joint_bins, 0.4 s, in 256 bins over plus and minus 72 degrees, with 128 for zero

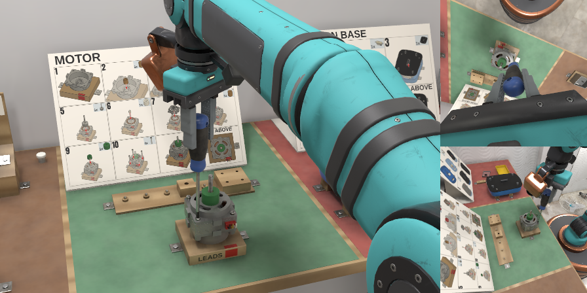R joints 8 -16 105 0 91 -30, 490 -58 256, 0 0 -100, -39 92 0, 33. Camera -180 280 655, 76 -43 -49, -48 -88 2

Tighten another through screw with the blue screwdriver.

128 129 128 128 128 46 2
